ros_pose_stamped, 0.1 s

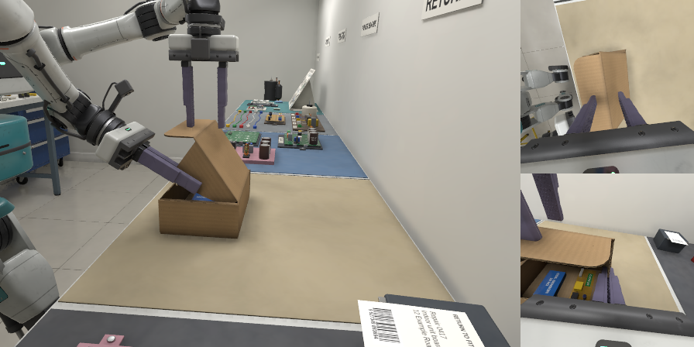R 535 23 101, 86 9 -50, 11 -99 0, 2. L 525 128 202, 2 0 -100, 99 10 2, 52. Base. Camera 762 -622 332, -15 94 -29, 98 17 4
right_pose: {position: {x: 0.5347, y: 0.0235, z: 0.1006}, orientation: {x: -0.866, y: -0.048, z: -0.497, w: 0.026}}
right_gripper: {position: 0.0021}
left_pose: {position: {x: 0.5252, y: 0.1283, z: 0.2020}, orientation: {x: 0.670, y: 0.742, z: 0.007, w: 0.007}}
left_gripper: {position: 0.0520}
base: {forward: 0.0000, left: 0.0000, turn_left: 0.000}

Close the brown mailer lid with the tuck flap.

right_pose: {position: {x: 0.5355, y: 0.0234, z: 0.1012}, orientation: {x: -0.868, y: -0.046, z: -0.494, w: 0.025}}
right_gripper: {position: 0.0000}
left_pose: {position: {x: 0.5302, y: 0.1291, z: 0.1785}, orientation: {x: 0.673, y: 0.739, z: 0.011, w: 0.009}}
left_gripper: {position: 0.0309}
